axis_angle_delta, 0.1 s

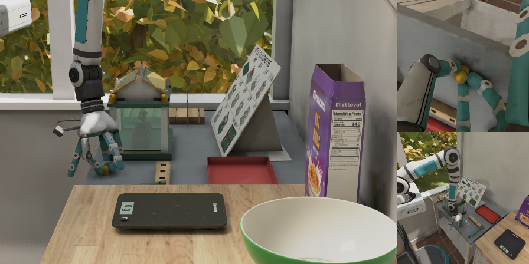R 441 -106 17, 23 -27 -94, 56 82 -10, 17, tips 0 -18 147, 100 -32 140, 8 12 145, -9 14 146, -88 -28 145. Base. Camera 809 -1714 594, -7 96 -28, 100 8 1

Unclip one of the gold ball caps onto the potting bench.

position: 0.0 0.0 0.0; gripper: 2.7; thumb: 0.0 -0.5 0.0; index: 0.6 -0.2 -0.5; middle: 0.5 0.6 0.1; ring: -0.3 0.4 0.0; little: -1.1 -0.4 -0.5
